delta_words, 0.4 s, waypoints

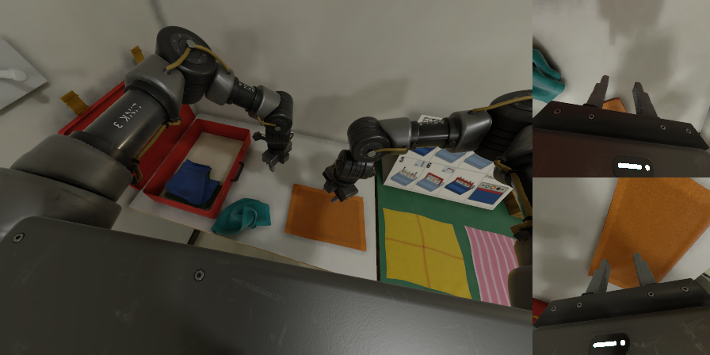R 235 586 298, 3 99 10, 41 8 -91, 42. L 43 596 432, 3 99 12, 70 -11 71, 43. Base. Head 10 58. Camera 1498, 0 85 53, 100 0 0

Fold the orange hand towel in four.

R left 51 down 7 near 65 tipnear 2 ccw 24 tipright 2 L right 46 down 7 near 26 cw 26 tipleft 3 B500500500
